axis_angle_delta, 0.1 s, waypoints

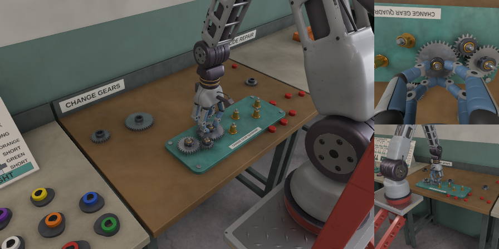R 673 -33 43, 0 0 -100, -8 100 0, 23, tips 19 -18 147, 18 21 147, -18 6 142, -18 -4 141. Base. Camera 169 477 608, 60 -50 -62, -64 -76 0

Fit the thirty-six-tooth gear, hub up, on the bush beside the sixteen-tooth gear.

position: 0.0 0.0 0.1; rotation: -0.08 -0.69 -0.72 0.4; gripper: 2.6; thumb: 0.0 -0.1 0.0; index: 0.0 0.2 0.0; middle: 0.0 0.2 0.0; ring: 0.0 -0.1 0.1
base: 0.0 0.0 0.0
